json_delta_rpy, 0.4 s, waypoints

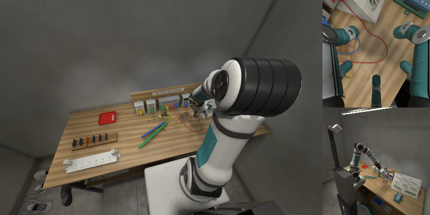R 460 -249 243, 23 -48 -85, -86 31 -41, 96, tips 0 -56 147, 53 -17 147, 33 45 147, -33 45 147, -53 -17 147. Base. Head -14 49. Camera 17 167 878, 64 -16 -75, -24 -97 0

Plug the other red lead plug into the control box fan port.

{"arm": {"position": {"x": -11.7, "y": 4.6, "z": 6.8}, "rotation": {"roll": 2.8, "pitch": -0.9, "yaw": 0.7}, "grip": 0.72, "thumb": {"thumb_x": 0.0, "thumb_y": -9.3, "thumb_z": 0.0}, "index": {"index_x": 9.2, "index_y": -3.5, "index_z": 0.0}, "middle": {"middle_x": 6.0, "middle_y": 7.5, "middle_z": 0.0}, "ring": {"ring_x": -5.9, "ring_y": 7.5, "ring_z": 0.0}, "little": {"little_x": -9.4, "little_y": -2.4, "little_z": 0.0}}, "base": {"forward": 0.2, "left": 0.0, "turn_left": 0.0}, "head": {"pan": 0.1, "tilt": 0.0}}
